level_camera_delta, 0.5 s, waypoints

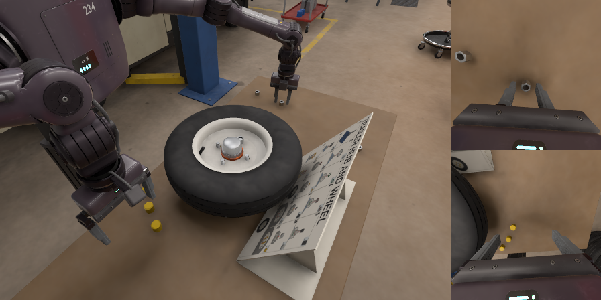R -212 443 265, -1 100 1, -55 0 -84, 110. L 227 640 937, 0 100 0, 95 0 -32, 41. Base. Camera 664, -3 71 71, 100 4 0

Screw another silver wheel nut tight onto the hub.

R500500500 L501500499500500500468 B500500500
